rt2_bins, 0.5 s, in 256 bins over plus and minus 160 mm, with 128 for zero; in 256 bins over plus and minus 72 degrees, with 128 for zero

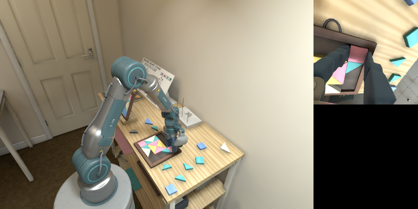R 455 -160 28, -8 -19 -98, -37 -91 20, 42. Base. Camera -205 -511 840, 68 49 -55, 58 -82 -1

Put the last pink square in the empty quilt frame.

0 128 128 128 128 128 128 93 128 128 128
